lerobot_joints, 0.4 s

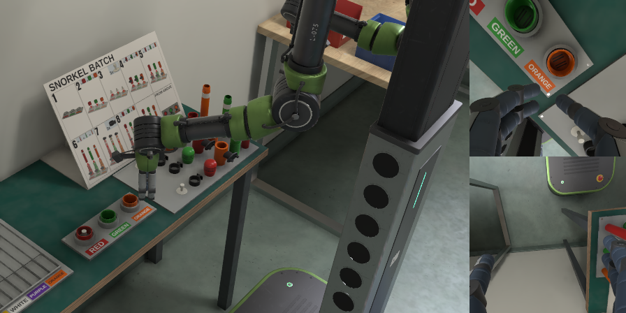R joints -7 -19 112 -40 -97 -87, 334 -260 972, 0 0 -100, 0 100 0, 126, tips 0 -75 146, 12 74 147, -12 74 147. L joints 31 -6 78 41 -66 89, 393 333 834, -2 2 -100, 71 -71 -3, 18, tips 0 18 145, 12 -17 147, -12 -17 146. Torso joints 840. Base. Camera -468 1309 1984, 42 -67 -62, -80 -60 10
{"right_j1.pos": -6.9, "right_j2.pos": -19.3, "right_j3.pos": 112.3, "right_j4.pos": -39.8, "right_j5.pos": -96.8, "right_j6.pos": -86.7, "right_grip.pos": 100, "right_thumb_x.pos": 0.0, "right_thumb_y.pos": -74.9, "right_thumb_z.pos": 145.6, "right_index_x.pos": 11.5, "right_index_y.pos": 73.7, "right_index_z.pos": 146.7, "right_middle_x.pos": -11.5, "right_middle_y.pos": 73.7, "right_middle_z.pos": 146.7, "left_j1.pos": 30.5, "left_j2.pos": -6.2, "left_j3.pos": 77.5, "left_j4.pos": 41.0, "left_j5.pos": -66.4, "left_j6.pos": 89.0, "left_grip.pos": 15, "left_thumb_x.pos": 0.0, "left_thumb_y.pos": 18.3, "left_thumb_z.pos": 145.4, "left_index_x.pos": 11.5, "left_index_y.pos": -17.4, "left_index_z.pos": 146.8, "left_middle_x.pos": -11.5, "left_middle_y.pos": -17.1, "left_middle_z.pos": 146.3, "t1.pos": 839.7, "forward.pos": 0.0, "left.pos": 0.0, "turn_left.pos": 0.0}

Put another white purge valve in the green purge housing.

{"right_j1.pos": -6.9, "right_j2.pos": -19.3, "right_j3.pos": 112.3, "right_j4.pos": -39.7, "right_j5.pos": -96.8, "right_j6.pos": -86.7, "right_grip.pos": 100, "right_thumb_x.pos": 0.0, "right_thumb_y.pos": -74.8, "right_thumb_z.pos": 145.6, "right_index_x.pos": 11.5, "right_index_y.pos": 73.6, "right_index_z.pos": 146.8, "right_middle_x.pos": -11.5, "right_middle_y.pos": 73.6, "right_middle_z.pos": 146.8, "left_j1.pos": 13.8, "left_j2.pos": -14.0, "left_j3.pos": 84.0, "left_j4.pos": 42.6, "left_j5.pos": -59.2, "left_j6.pos": 94.9, "left_grip.pos": 15, "left_thumb_x.pos": 0.0, "left_thumb_y.pos": 17.7, "left_thumb_z.pos": 145.3, "left_index_x.pos": 11.5, "left_index_y.pos": -17.6, "left_index_z.pos": 146.7, "left_middle_x.pos": -11.5, "left_middle_y.pos": -17.4, "left_middle_z.pos": 146.4, "t1.pos": 839.7, "forward.pos": 0.1, "left.pos": 0.0, "turn_left.pos": 0.0}
